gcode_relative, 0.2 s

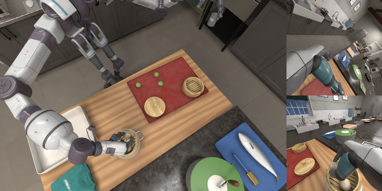R 772 -499 190, -6 58 -81, 99 16 5, 17, tips 22 33 153, 23 83 154, 9 56 80. L 752 321 430, 31 -90 -32, -87 -40 29, 119, tips 21 14 152, 30 -130 154, 6 -130 154. Base. Camera 897 -517 996, -23 31 -92, 81 59 0

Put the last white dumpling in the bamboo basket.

T1 G91 G1 X2.1 Y-3.3 Z-5.3 A0.0 B0.0 C0.0 S1.6
